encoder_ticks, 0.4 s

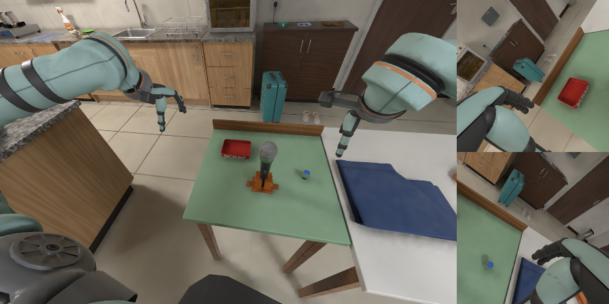R joints 119 55 -92 110 -126 92 -116, 501 -84 303, -8 2 -100, 98 -16 -8, 81, tips 13 -8 104, 18 86 105, 3 87 105. L joints 33 99 -7 124 108 -83 66, 440 342 309, 0 0 -100, -100 5 0, 81, tips 13 7 104, 18 -85 105, 3 -86 105. Torso joints 239. Base. Camera 138 33 584, 62 30 -73, 39 -92 -5
3403,2671,1001,3295,615,3090,729,81,13,-8,104,18,86,105,3,87,105,2425,3179,1970,3461,3277,1100,2804,81,13,7,104,18,-85,105,3,-86,105,239,0,0,2048

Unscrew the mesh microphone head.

3424,2515,984,3071,713,3336,1002,72,13,-4,104,18,82,105,3,83,105,2235,3163,2142,3482,3321,1175,2602,56,13,-4,105,18,-75,106,4,-76,105,238,0,0,2048
